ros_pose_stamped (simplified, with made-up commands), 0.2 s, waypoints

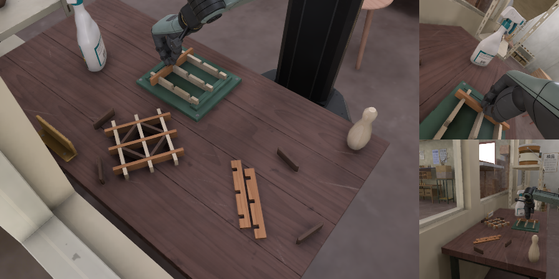R 517 -244 59, -3 -3 -100, -14 -99 4, 0, tips 19 50 148, 31 61 150, 8 60 149, -13 48 74. Base. Camera 1151 296 777, -50 -33 -80, -52 85 -2
pose: {position: {x: 0.5168, y: -0.2443, z: 0.0592}, orientation: {x: 0.997, y: -0.071, z: -0.014, w: 0.018}}
gripper: {position: 0.0000}
thumb: {thumb_x: 0.0194, thumb_y: 0.0499, thumb_z: 0.1479}
index: {index_x: 0.0310, index_y: 0.0607, index_z: 0.1500}
middle: {middle_x: 0.0077, middle_y: 0.0603, middle_z: 0.1487}
ring: {ring_x: -0.0132, ring_y: 0.0484, ring_z: 0.0738}
base: {forward: 0.0000, left: 0.0000, turn_left: 0.000}

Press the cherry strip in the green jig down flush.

pose: {position: {x: 0.5155, y: -0.2429, z: 0.0426}, orientation: {x: 0.997, y: -0.071, z: -0.011, w: 0.016}}
thumb: {thumb_x: 0.0234, thumb_y: 0.0799, thumb_z: 0.1344}
index: {index_x: 0.0268, index_y: 0.0467, index_z: 0.1433}
middle: {middle_x: 0.0066, middle_y: 0.0470, middle_z: 0.1420}
ring: {ring_x: -0.0132, ring_y: 0.0495, ring_z: 0.0709}
base: {forward: -0.0005, left: 0.0000, turn_left: 0.000}
